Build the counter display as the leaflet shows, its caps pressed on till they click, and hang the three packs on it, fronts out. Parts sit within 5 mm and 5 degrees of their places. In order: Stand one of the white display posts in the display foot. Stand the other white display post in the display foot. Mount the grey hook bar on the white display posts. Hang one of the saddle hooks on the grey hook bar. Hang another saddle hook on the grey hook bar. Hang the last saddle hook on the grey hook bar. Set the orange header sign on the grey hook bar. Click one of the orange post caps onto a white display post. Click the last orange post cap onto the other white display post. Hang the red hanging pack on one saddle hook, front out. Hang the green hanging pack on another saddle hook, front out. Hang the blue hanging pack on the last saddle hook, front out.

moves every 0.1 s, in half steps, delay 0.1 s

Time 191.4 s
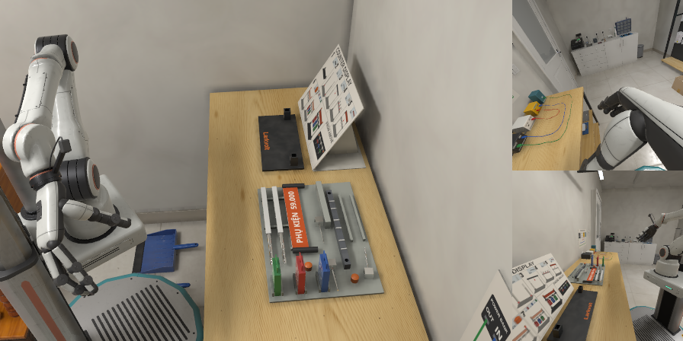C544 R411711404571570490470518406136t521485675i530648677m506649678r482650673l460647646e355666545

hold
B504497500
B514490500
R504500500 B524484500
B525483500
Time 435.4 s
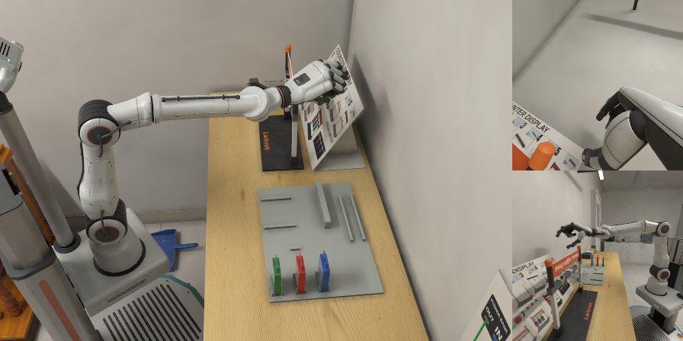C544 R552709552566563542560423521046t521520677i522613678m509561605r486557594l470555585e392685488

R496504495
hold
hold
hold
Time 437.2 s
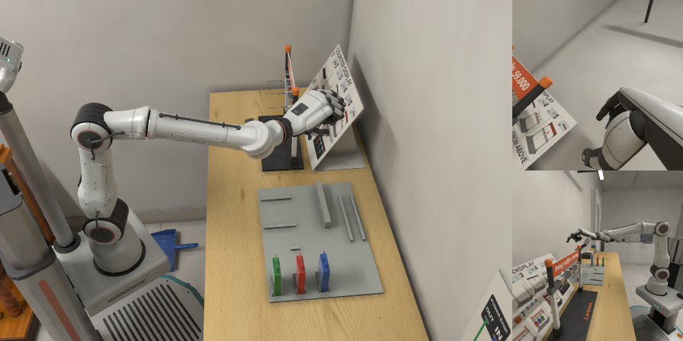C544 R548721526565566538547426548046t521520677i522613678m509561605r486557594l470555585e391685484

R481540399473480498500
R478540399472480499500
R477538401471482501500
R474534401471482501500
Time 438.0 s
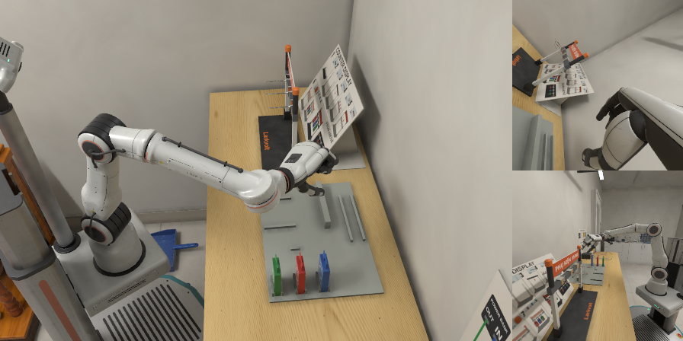C544 R537737482558577526526452584046t521520677i522613678m509561605r486557594l470555585e400688475

R467532402469480504500
R466528403469480504500
R465528405468480506500
R463528404468480506500
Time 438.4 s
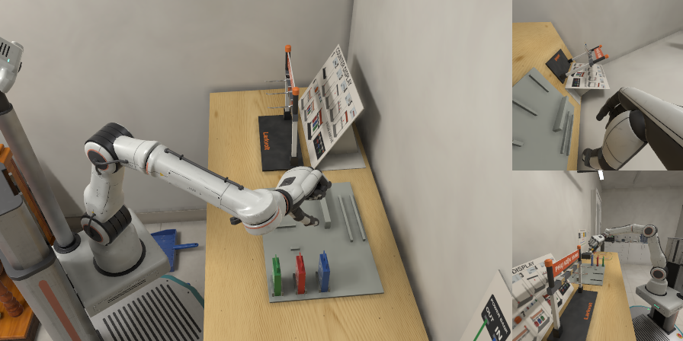C544 R530743463554582518514470594046t521520677i522613678m509561605r486557594l470555585e404690470

R462528406468480506500
R463526411471480505500
R469524422472482506500
R475522442478486505500
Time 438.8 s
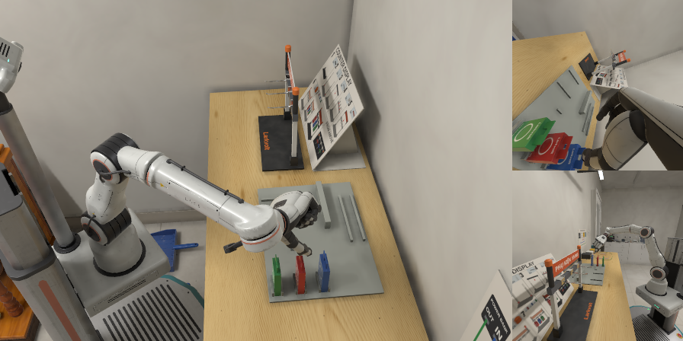C544 R522750441550587506498494600046t521520677i522613678m509561605r486557594l470555585e409693462

R483520463485490505500
R490514482492494502500
hold
hold
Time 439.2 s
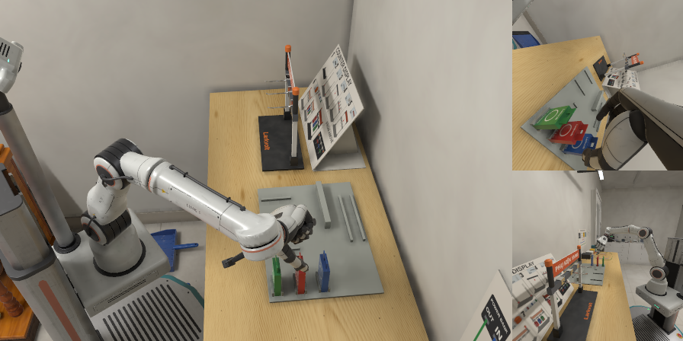C544 R519753436548587503493500600046t521520677i522613678m509561605r486557594l470555585e411694460

hold
hold
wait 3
R501498503
hold
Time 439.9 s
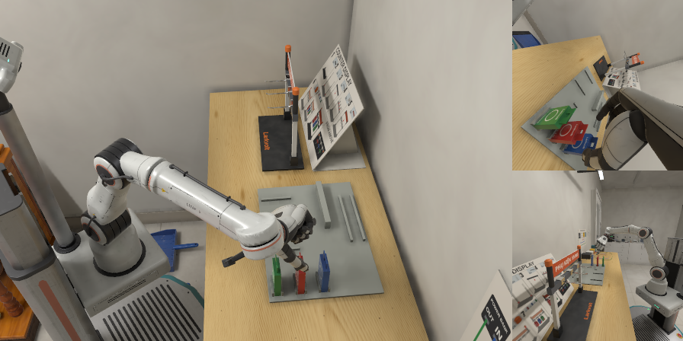C544 R520753436548588503493500600046t521520677i522613678m509561605r486557594l470555585e411694461

hold
hold
R496524502
R494550501501498503500
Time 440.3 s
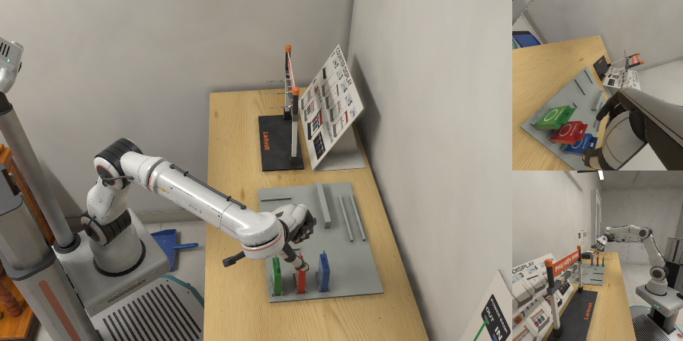C544 R520753436548588503493500600046t521520677i522613678m509561605r486557594l470555585e411694461

R496558500
R497552501
R496542502
R497530501
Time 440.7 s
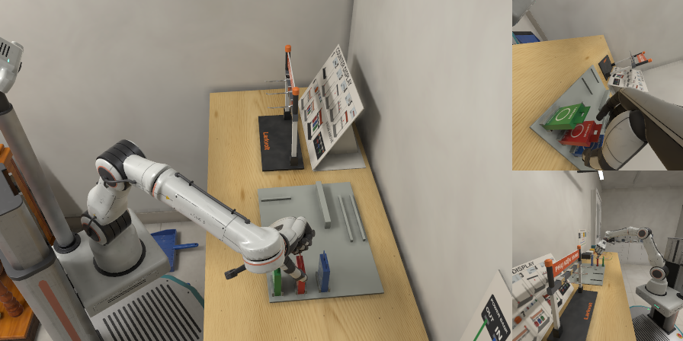C544 R519765436547588504492500600046t521520677i522613678m509561605r486557594l470555585e412695460

R497514501
hold
hold
R499498502
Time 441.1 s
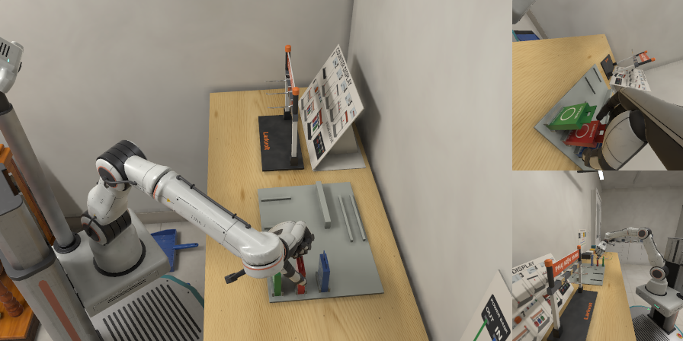C544 R519768436547588504492500600046t521520677i522613678m509561605r486557594l470555585e412695460

Rt500505500i500497500
Rt500508500i500495500
hold
Rt500504500i500495500
Rt500503500i500495500
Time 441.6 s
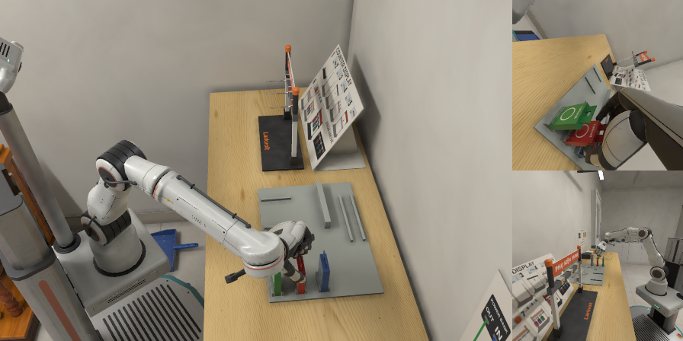C544 R519768436547588504492500600036t522527677i522608678m509561605r486557594l470555585e412695460

Rt500503500i500495500
Rt500499500i499500500
Rt500503499i500497499r500500499l501500499
Rt501507499i501493499m500500496r500500496l501501497
Rt500510499i501490499m500499495l501500496
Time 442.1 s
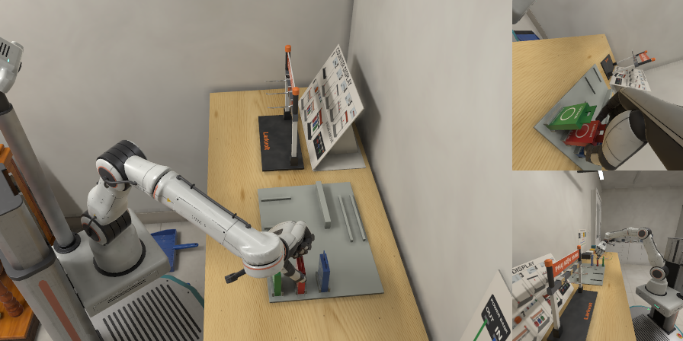C544 R519768436547588504492500600033t522529676i522604678m509561604r486557592l470556583e412695460

Rm500500495r500500496l501500496
Rt500510499i500490499m500500495r500500496l501501496
Ri501490498m500500495r500500496
Rm500500496r500501496l500501497
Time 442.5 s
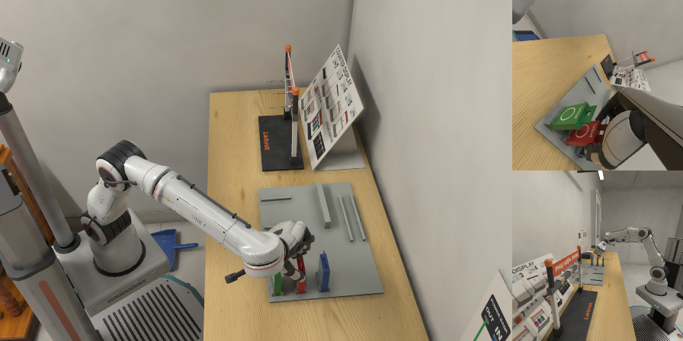C544 R519768436547588504492500600031t521530677i521603678m509561597r486557587l470557578e412695460

Rm500500496r500501496l500501497
R499494502t501510498m500500496r499501496l500501497
R499474502i501491499m500501496r499501496l500501497
R497452508500498500500
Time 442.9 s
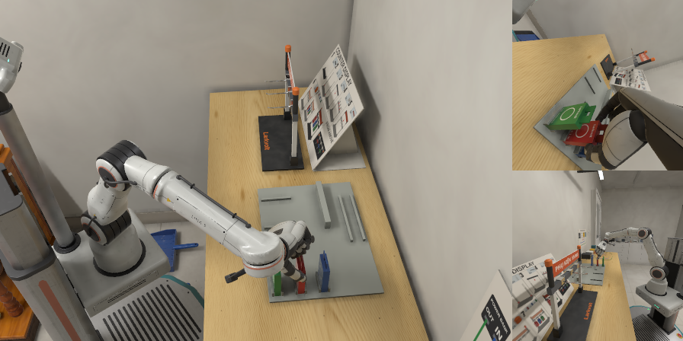C544 R519768436547588504492500600031t521530677i521603678m509561592r486558582l470558575e412695460

R493442534497496505500m500502498r500502498l500501498
R489446564493496512500
R485458589490494515500
R481470603490494515500m500501499r499502499
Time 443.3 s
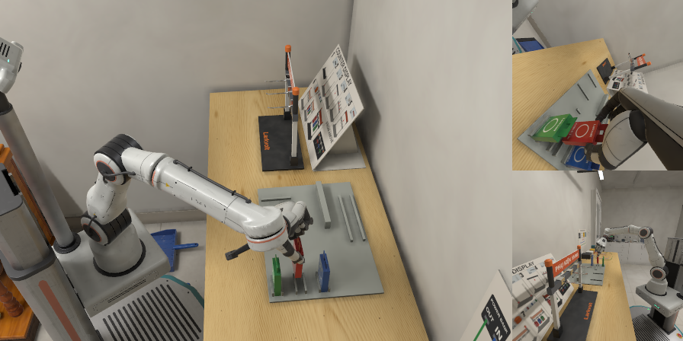C544 R517756448541591501489504599032t521530676i521604678m509564590r486560580l469559573e409692466

R478478607490494515500
R478480607490494515500
R478484604492492514500
R476484607493492512500
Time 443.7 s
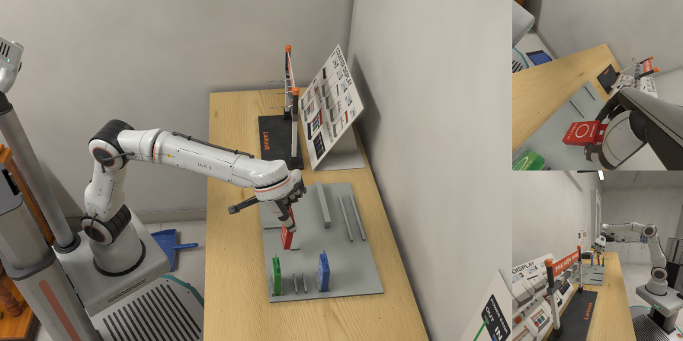C544 R513752467532595495485510598032t521530676i521604678m509564589r485561579l469559572e406690473

R473484604492494509500
R472484605492494509500
R471486607495494508500
R474486606496496507500
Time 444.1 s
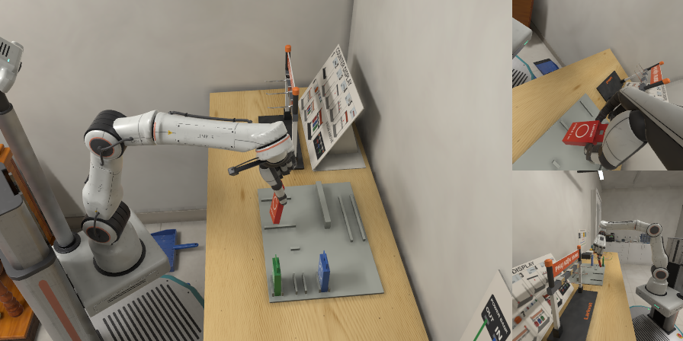C544 R506749493524596489478517596032t521530676i521604678m509564589r485561579l469559572e400687482

R474486602497496505500
R473486604500496504500
R472486605500496504500
R473486604
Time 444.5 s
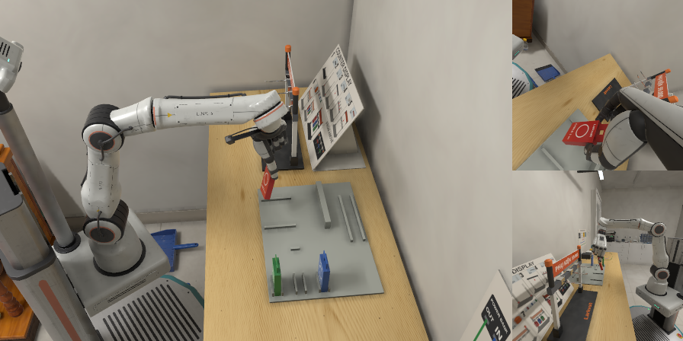C544 R501747512521597486476519595032t521530676i521604678m509564589r485561579l469559572e398687485

R474486602
R473486604502500501500
R476488603
R478490604504502498500
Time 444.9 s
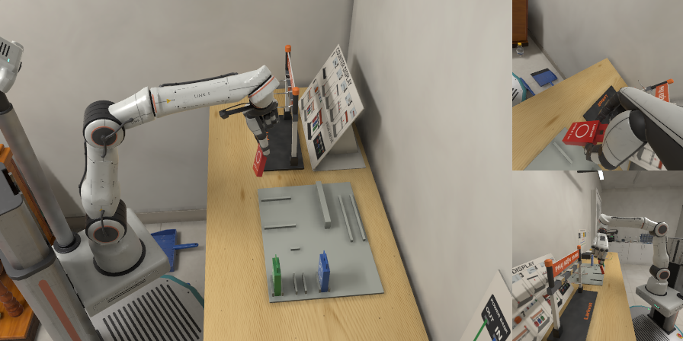C544 R495744538520597485475520595032t521530676i521604678m509564589r485561579l469559572e396686490

R479490602
R479488602507504497500
R482490604508504495500
R483490603509506494500
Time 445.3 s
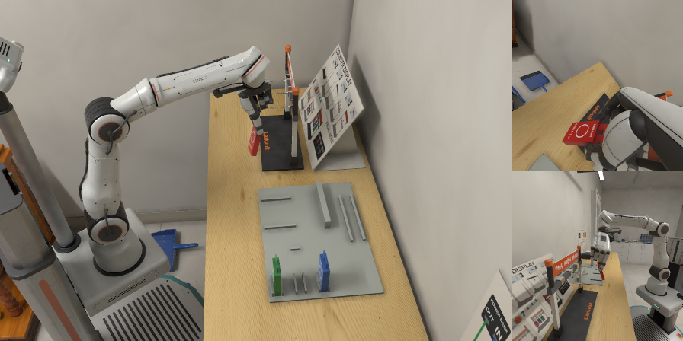C544 R492742558522597486478519596032t521530676i521604678m509564589r485561579l469559572e397687493

R485490604510506492500
R489490601510508487500
R491490602513508487500
R494490600514508485500
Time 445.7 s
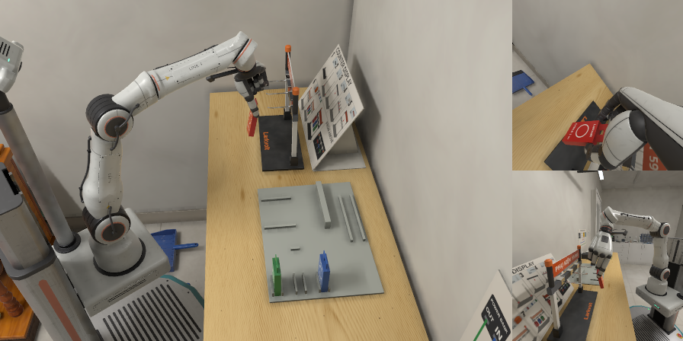C544 R489741581527596489485516598032t521530676i521604678m509564589r485561579l469559572e397687498

R499488600516510482500
R503488601517510480500
R507490594518508478500
R511498580516506477500
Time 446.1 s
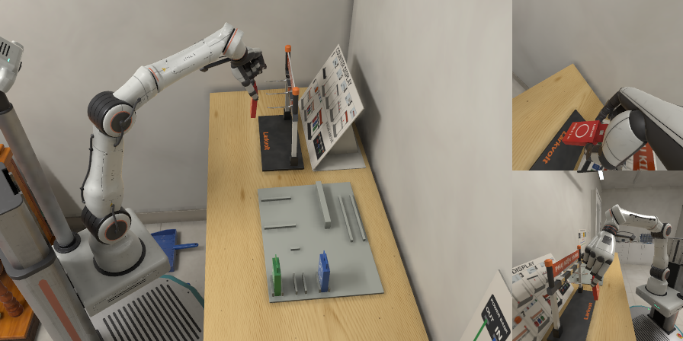C544 R490739604538592495493508599032t521530676i521604678m509564589r485561579l469559572e397688503

R516506554513504482500
R516512531510502487500
R513510510505500492500
hold
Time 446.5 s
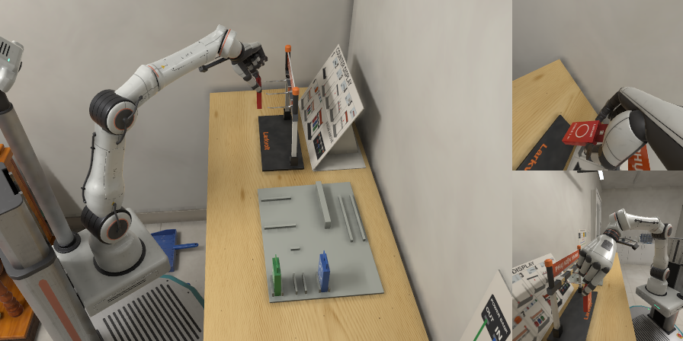C544 R493741615547588501497501600032t521530676i521604678m509564589r485561579l469559572e397689506

hold
hold
hold
hold
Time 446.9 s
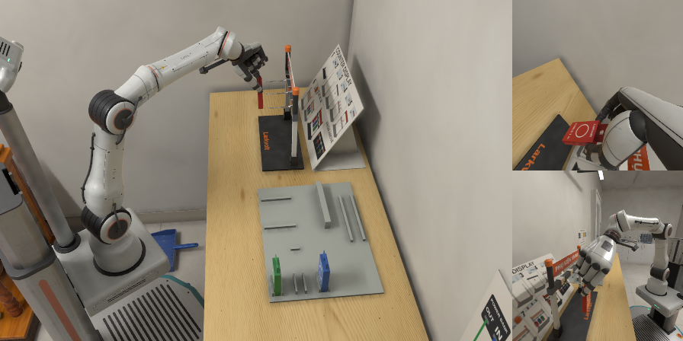C544 R493741615548587501496501600032t521530676i521604678m509564589r485561579l469559572e397689506

hold
hold
R499498497
R500498496
R501498494
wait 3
